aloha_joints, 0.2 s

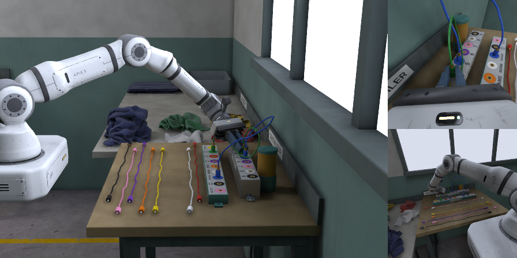R joints -31 67 63 -66 73 127, 744 188 938, 43 -76 -48, -87 -49 0, 13. Torso joints 569. Camera 532 -1305 1420, 3 96 -27, 100 -3 0
[-0.547, 1.174, 1.105, -1.153, 1.275, 2.224, 0.12, 0.569]

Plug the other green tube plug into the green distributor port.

[-0.547, 1.174, 1.106, -1.153, 1.276, 2.223, 0.25, 0.569]
